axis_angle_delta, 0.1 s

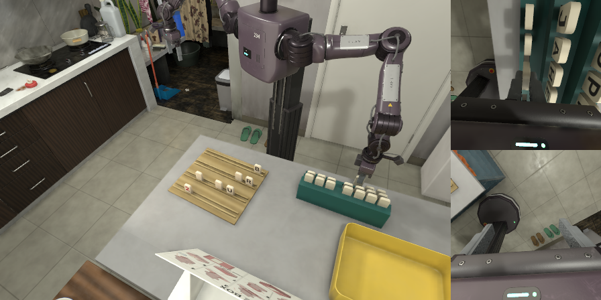R 353 -369 390, 0 0 -100, 0 -100 0, 110. L 37 602 94, 0 -1 -100, 90 44 0, 11. Base. Camera 826 894 943, -36 -63 -69, -83 55 -6

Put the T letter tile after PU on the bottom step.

right position: 0.1 0.0 0.0
left position: -0.2 0.6 -1.7; rotation: 0.16 0.05 0.99 1.7; gripper: 0.0
base: 0.0 0.0 0.0
